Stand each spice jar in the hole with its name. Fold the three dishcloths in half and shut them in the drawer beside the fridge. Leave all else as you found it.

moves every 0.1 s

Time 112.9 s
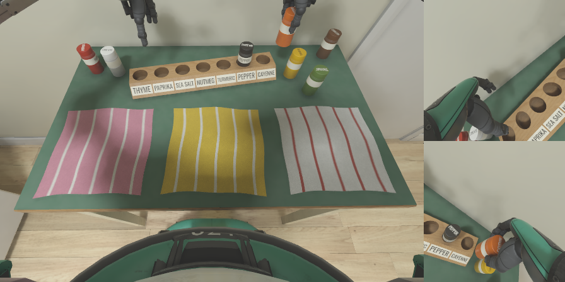C562 R549577381500600500496500600037t515518624i523570626m506570625r490543556l478542551e599538287 L452583377500600500496500400083t515502624i524404626m507404625r490460566l479461559e398542285 E500555

R482506509 L458502501499493500500
R486512507500498500500 L457502501500493500500
R491518505500498500500 L457502501500493500500
R494522503 L459503501500493500500e487496487
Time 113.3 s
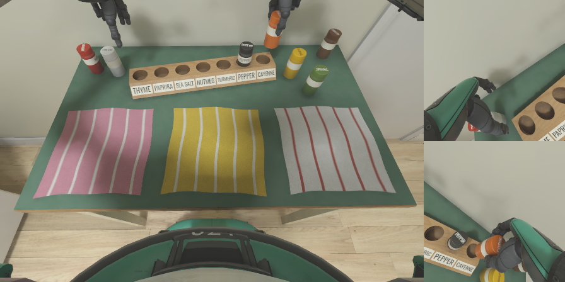C562 R542582385500600500492500600037t515518624i523570626m506570625r490543556l478542551e593540290 L433584377500600499506499400083t515502624i524404626m507404625r490460566l479461559e392542279 E500555

R496523502 L463505500500494500500
R497520502501499500500 L469507500500495500500
R498516501 L478510500500497500500
R499511501 L485509500500498500500
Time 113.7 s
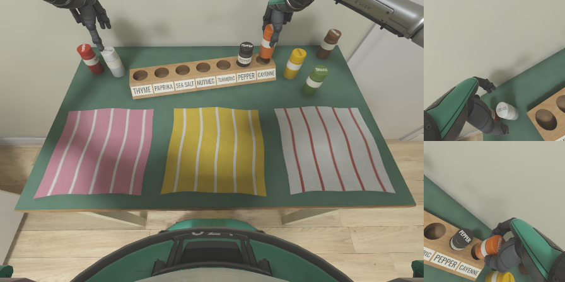C562 R541592386500600500491500600037t515518624i523570626m506570625r490543556l478542551e592544290 L419587377500600499513499401083t515502624i524404626m507404625r490460566l479461559e388542275 E500555

R500505500 L493504500
L498500500
hold
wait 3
R499500500
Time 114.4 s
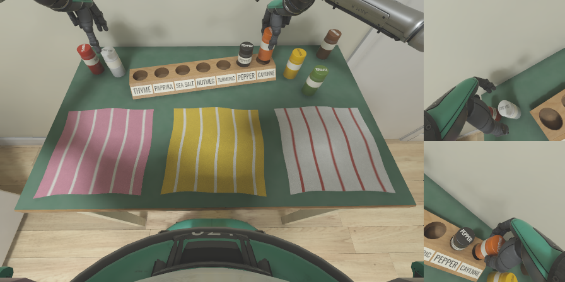C562 R541593386500600500491500600037t515518624i523570626m506570625r490543556l478542551e592544290 L417589377500600499514499401083t515502624i524404626m507404625r490460566l479461559e388542275 E500555

R499502500
R499504500499500500500
R499505500
R500505499
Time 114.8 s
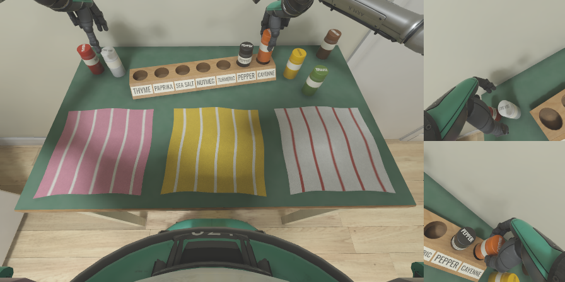C562 R540595386500600500491500600037t515518624i523570626m506570625r490543556l478542551e591545291 L417588377500600499514499401083t515502624i524404626m507404625r490460566l479461559e388542275 E500555

R500505499
R500504499
R500504500t502520495m500490496
R500505500
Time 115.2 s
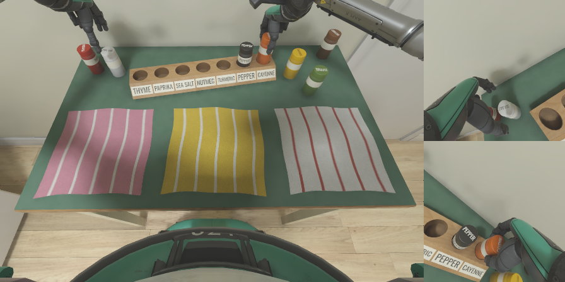C562 R540597386500600500491500600037t515518624i523570626m506570625r490543556l478542551e591546291 L417588377500600499514499401083t515502624i524404626m507404625r490460566l479461559e388542275 E500555

R499505500
R499504499
R500504499
R501505499
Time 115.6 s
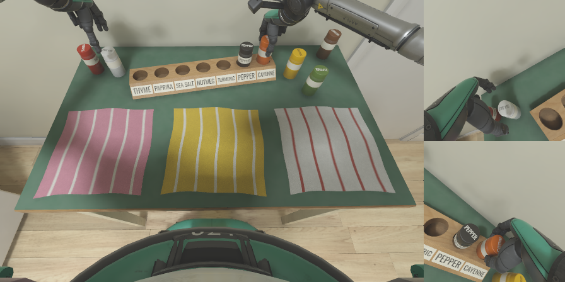C562 R540600386500600500491500600037t515518624i523570626m507570625r490543556l478542551e590547290 L417589377500600499514499401083t515502624i524404626m507404625r490460566l479461559e388542275 E500555

R500505500
R500505500
R500505500
R500505500
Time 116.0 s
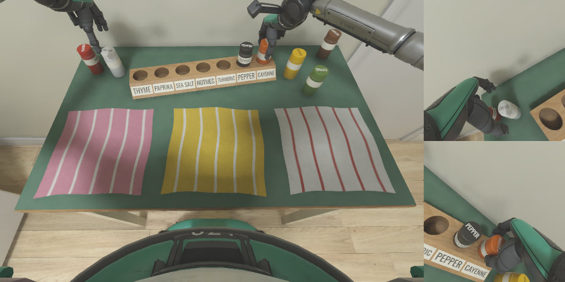C562 R540603386500600499491501600037t515518624i523570626m507570625r490543556l478542551e590548290 L417589377500600499514499401083t515502624i524404626m507404625r490460566l479461559e388542275 E500555

R500504499
R500505499
R500499500
hold
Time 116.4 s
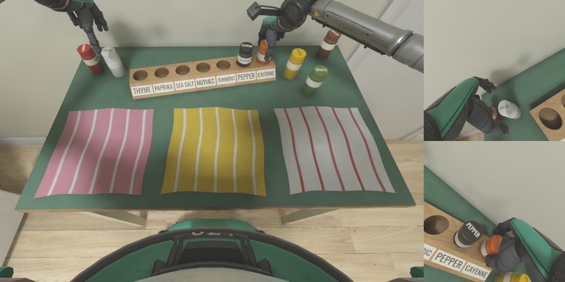C562 R540603386500600500491500600037t515518624i523570626m507570625r490543556l478542551e590548291 L417588377500600499514499401083t515502624i524404626m507404625r490460566l479461559e388542275 E500555

hold
hold
hold
hold
Rt501513498i499494498m500494498 L500503500
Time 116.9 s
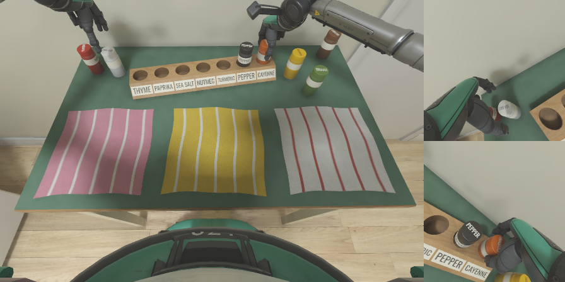C562 R540603386500600500491500600037t515518624i523570626m507570625r490543556l478542551e590548290 L417588377500600499514499401083t515502624i524404626m507404625r490460566l479461559e388542275 E500555

Rt500503500i500499500m500498500 L500508500
Rt500499500i500501500m500501500 L500513500
Rt500499500i500501500m500501500 L500516500
R500500499t500498500i500502500m500502500 L501519500
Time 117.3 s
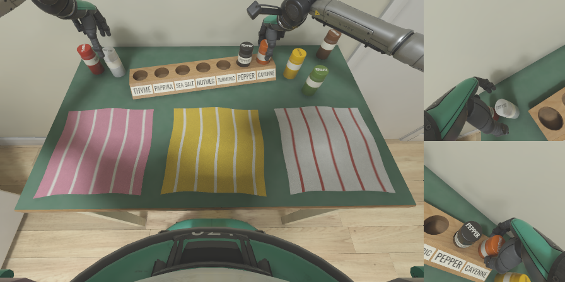C562 R540603386500600500491500600040t515516624i524571626m507572625r490543556l478542551e590548290 L417594377500600499514499401083t515502624i524404626m507404625r490460566l479461559e388544275 E500555

Rt500498500i500503500m500502500 L501520500
Rt500494500i500509500m500509500r500499502l500499501 L500520500
Rt500489500i500514500m500514500r500500504l500500503 L500517500501500500500
Rt500485500i500517500m500517500r500499504l500499504 L500513499
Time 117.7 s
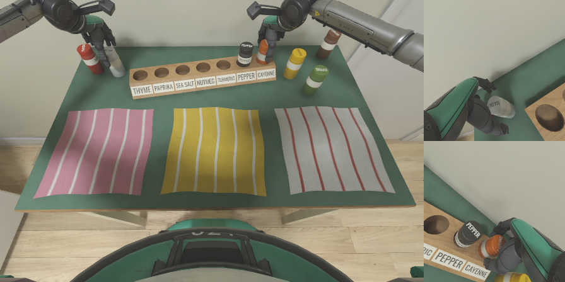C562 R540603386500600500491500600054t515511624i524580626m507580625r490542558l478541552e590548290 L418602377500600500514499401083t515502624i524404626m507404625r490460566l479461559e389547274 E500555

Ri500513500m500514500r500498506l501497504 L500509500
Rt500494500r500498505l501498505
Rr500499504
hold
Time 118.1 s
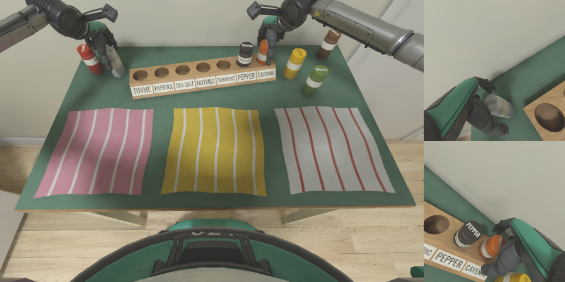C562 R540603386500600500491500600079t515500624i524593626m507593625r490541564l479539558e590548290 L418605377500600500514500401083t515502624i524404626m507404625r490460566l479461559e389548274 E500555

Rr500500502l500500502
hold
hold
R500495500t500498500i500503500m500502500 Lt500495500i500504500m500506500
R500490500
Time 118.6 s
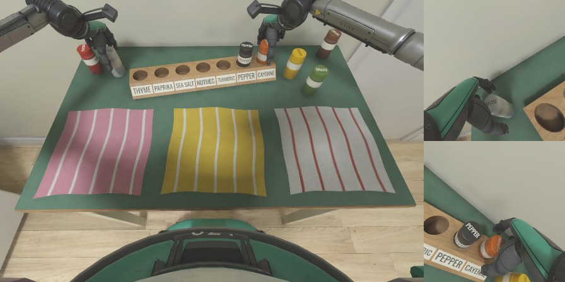C562 R540602386500600500491500600081t515499624i524594626m507595625r490541566l478539560e590547290 L418605377500600500514500401078t515500625i523406626m507407625r490460566l479461559e389548274 E500555

R500485500 Lt500495500i500504500
R500482499 Lt499495500i500504500m500505500
R500478499 Lt499495500i500504500m500505500
R501477499 Li500504500m500505500
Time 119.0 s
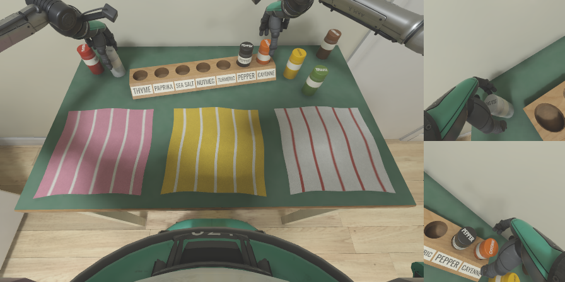C562 R540593386500600500491500600083t515498624i524596626m507595625r490541566l478539560e591545291 L418605378500600500514500401067t515494624i523411626m507413625r490460566l479461559e389548274 E500555

R503478499 Lt500496500i500504500m500505500
R505481498500501500500 Lt500496500i500504500m500505500
R509485497500502500500 Lt500496500i500504500m500505500
R514491495500503500500 Lt500496500i500504500m500505500
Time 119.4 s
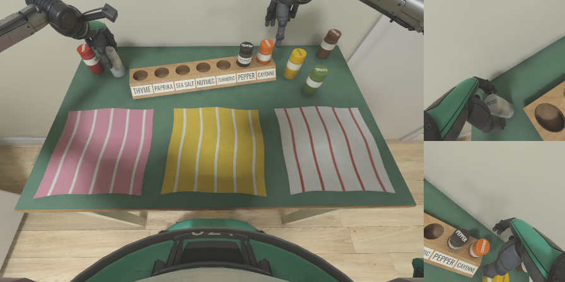C562 R543587385500600500493500600083t515498624i524596626m507595625r490541566l478539560e593541290 L418605378500600500514500401058t515490624i523415626m507419625r490460566l479461559e390548274 E500555

R519495493500504500500 Lt500496500i500505500m500505500
R522497493500504500500 Lt500496500i500505500m500505500
R522499492500504500500 Lt500496500i500505500m500505500
R522500492500504500500 Lt500496500i500505500m500505500
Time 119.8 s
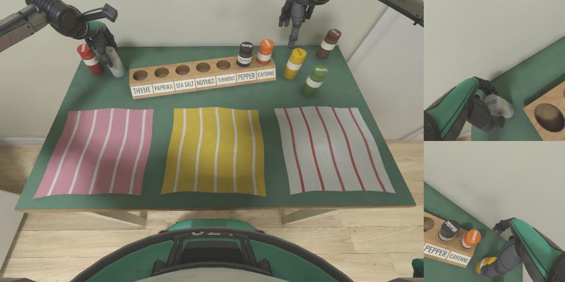C562 R553585382500600500499500600083t515498624i524596626m507595625r490541566l478539560e599541286 L418605378500600500514500401047t515485624i523422626m507425625r490460566l479461559e389548274 E500555

R522501492500504500500 Lt500496500i500505500m500504500
R521502492500504500500 Lt500496500i500505500m499500500
R519505493500504500500 Lt500496500i500505500m500499500
R516506495 Lt500501500i500505500
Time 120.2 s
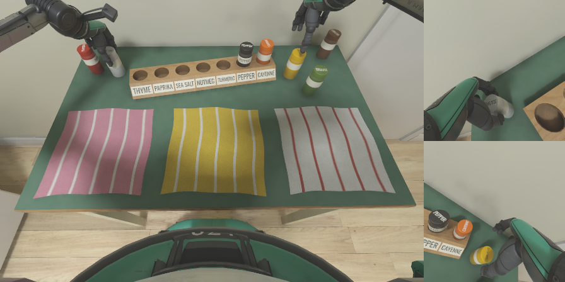C562 R562587379500600501505499600083t515498624i524596626m507595625r490541566l478539560e605541281 L418605378500600500514500401040t515482625i523427626m506426625r490460566l479461559e389548274 E500555

R512506496499502500500 Lt500499500i500501500
R507505497 Lt501492499i500504499m500504499r500500499l500500499
R504503498 Lt501483497i499507498m499507498r500500497l501500497
Lt501482496i499509498m499508498
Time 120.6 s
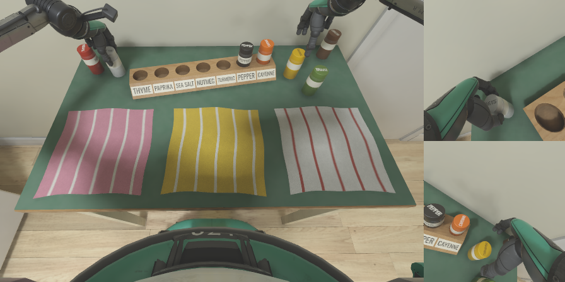C562 R565589378500600500506500600083t515498624i524596626m507595625r490541566l478539560e606541279 L418605377500600500514500401037t515480624i524428625m506427625r490460564l479461558e389548274 E500555

Lt501482496i499510498m500509498r500500497
Lr500500497l501500497
R500500500 L500498500t501487497i499508498m500507498
R500501500 L500492499r500500497
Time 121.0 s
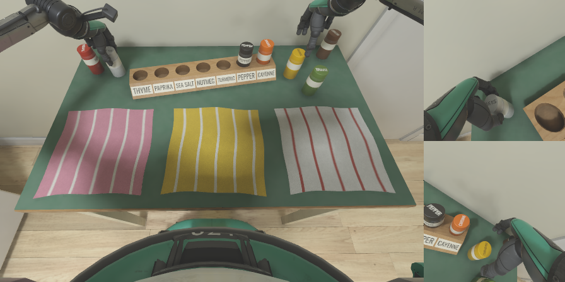C562 R565589378500600500506500600083t515498624i524596626m507595625r490541566l478539560e607541279 L418604377500600500514500401037t515480624i524429625m506427625r490460561l479461555e389548274 E500555

R500503500 L500484499r500499497l500500498
R500505499 L500474500
R500506499 L502468499t501484497r500499498l500499498
R500507500 L508468498500501501500t501482496i499509498m500508498r500499498
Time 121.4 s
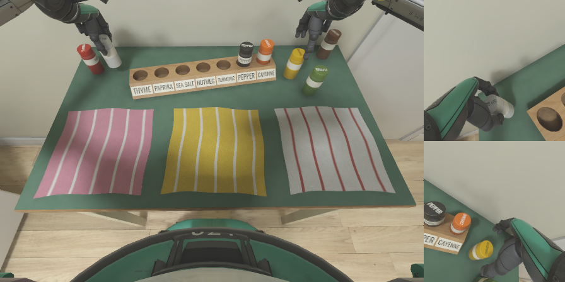C562 R565591378500600500506500600083t515498624i524596626m507595625r490541566l478539560e606542279 L418593377500600500514500401037t515480624i523429625m506428625r490459558l479460552e388545274 E500555

R500508500 L516474497500503501500t501480496i499510498m500509498e501490504
R500508500501500500500 L528482497500505500500t502479496l500499499e504493507
R501508500 L536490495500506500500r499499499e507497509
R501509499 L540495494499506500500i499511498m500510497
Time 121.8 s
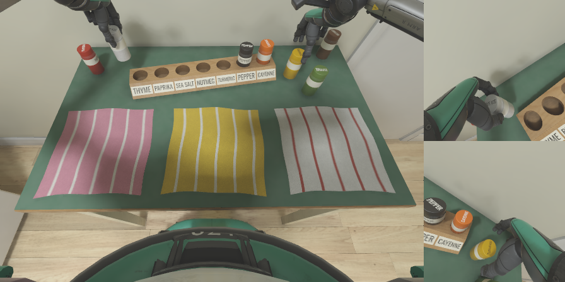C562 R565595378500600501506499600083t515498624i524596626m507595625r490541566l478539560e606543279 L431587376499600500507500400037t515479624i524428625m506427625r490458557l479459551e390542277 E500555

R500508499 L542494495500506500500
R500509499 L541496495500506500500r500499499l500499499
R500508500 L541498495500506500500
R500508500 L541501496500506500500
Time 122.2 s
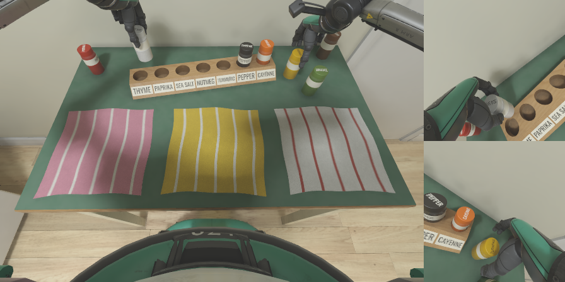C562 R565599378500600501506499600083t515498624i524596626m507595625r490541566l478539560e606545279 L449586374499600500498500400036t515480624i524429625m506427625r490457556l478458551e395544282 E500555

R500508500 L542502496500506500500e516501513
R500508500 L541503496500505500500e518501514
R499508499 L540503496500505500500e518503513
R499507499 L534508497500505500500e517505510
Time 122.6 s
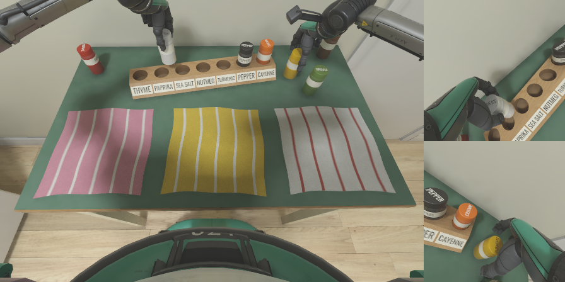C562 R564603378500600501506499600083t515498624i524596626m507595625r490541566l478539560e606546279 L467587372499600500490500401036t515480624i524429625m506427625r490457556l478458550e403544287 E500555

R500506500 L527511498500504499500e514505507
R500504500 L518513498
R500504499 L511513498500501500500
R500502500 L505507499
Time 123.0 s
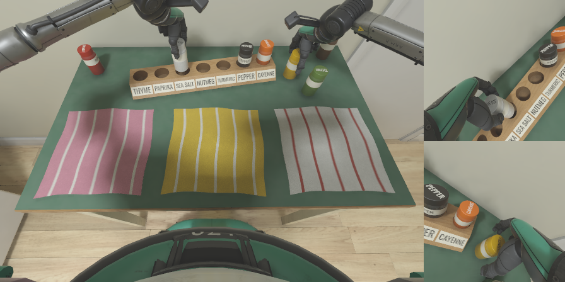C562 R565605378500600501506499600083t515498624i524596626m507595625r490541566l478539560e605547279 L474593372500600500487500401036t515480624i524429625m506427625r490457556l478458550e408547290 E500555

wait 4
R500499499
hold
hold
R500499500
L500501500
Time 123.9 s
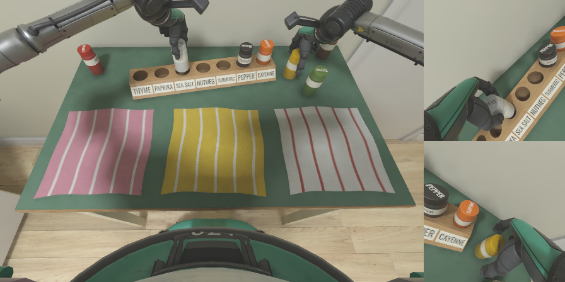C562 R565605378500600501506499600083t515498624i524596626m507595625r490541566l478539560e605547279 L474594372500600500487500401036t515480624i524429625m506427625r490457556l478458550e408547290 E500555

L499504501
L500505500
L500505500
R500499499 L500505500
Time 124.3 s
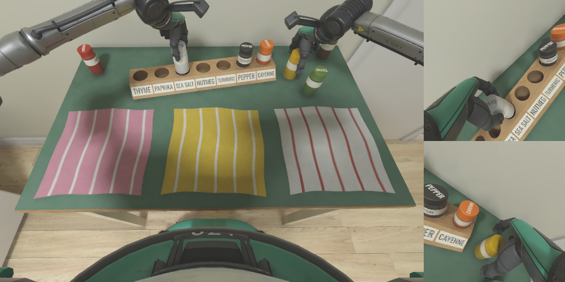C562 R565605378500600501506499600083t515498624i524596626m507595625r490541566l478539560e605547279 L474596372500600500487500401036t515480624i524429625m506427625r490457556l478458550e408548290 E500555

L500505500
L500505500
L500505500
L500505499
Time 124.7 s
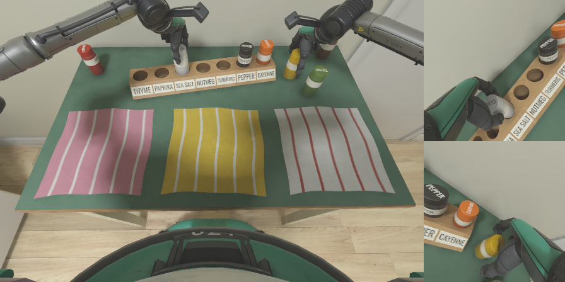C562 R565605378500600501506499600083t515498624i524596626m507595625r490541566l478539560e605547279 L474598372500600500487500401036t515480624i524429625m506427625r490457556l478458550e408549290 E500555

L500504499
L500504500
L500505500
L500505499
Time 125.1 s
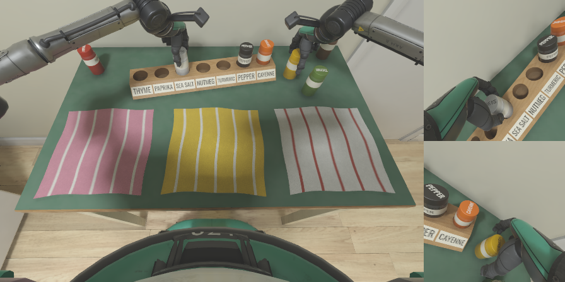C562 R565605378500600501506499600083t515498624i524596626m507595625r490541566l478539560e605547279 L474600372500600500487500401036t515480624i524429625m506427625r490457556l478458550e409550289 E500555

L500505499
L500505500
L500505500
L499505500
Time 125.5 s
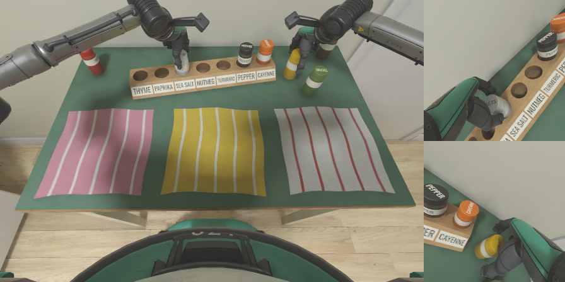C562 R565605378500600501506499600083t515498624i524596626m507595625r490541566l478539560e605547279 L474603372500600500486500401036t515480624i524429625m506428625r490457556l478458550e409551289 E500555

L500499500
hold
hold
hold
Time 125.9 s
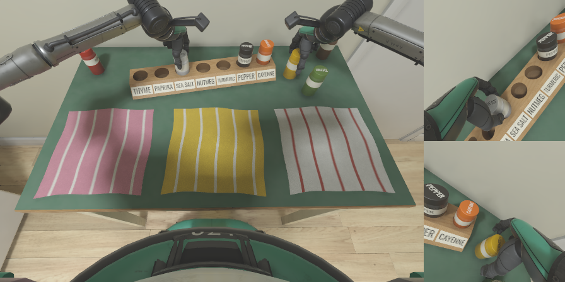C562 R565605378500600501506499600083t515498624i524596626m507595625r490541566l478539560e605547278 L474603372500600500487500401036t515480624i524429625m506428625r490457556l478458550e409551289 E500555

hold
hold
Rt500503500i500499500m500498500 L499500500t501484496i499508498m500508497
Rt500506500i500497500m500495500 Lt500494499i499503499m500503499
Lt500501500i500499500m500499500
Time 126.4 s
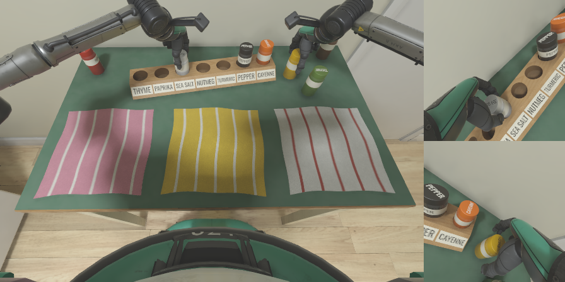C562 R565605378500600501506499600077t515502624i524594626m507592625r490541566l478539560e605547279 L474603373500600500487500401038t515481624i524428625m507427625r490457556l478458550e409551289 E500555

Rt500506500i500497500m500495500 Lt500501500
Rt500506500i500497500m500495500 Lt500501500i500498500m500498500
Ri500497500m500495500 Lt500502500i500498500m500498500
Rt500505500i500497500m500495500 Lt500505500i500494500m500495500r500500501l500500501
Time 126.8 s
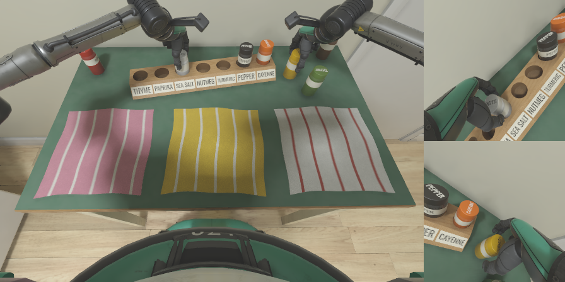C562 R565605378500600501506499600066t515508624i524590626m507586625r490541566l478539560e605547279 L474603372500600500487500401042t515483624i524426625m507425625r490457556l478458550e409551289 E500555

Rt500505500i500497500m500495500 Lt500509500i500489500m500490500r500500503l500501503
Rt500505500i500497500m500495500 Lt500513500i500485500m500485500r500503505l501503504
Rt500504500i500497500m500495500 L500499499t500514500i500485500m500485500r500502506l500501504
Rt500504500i500497500m500495500 Lm500491500r500501503l500501502
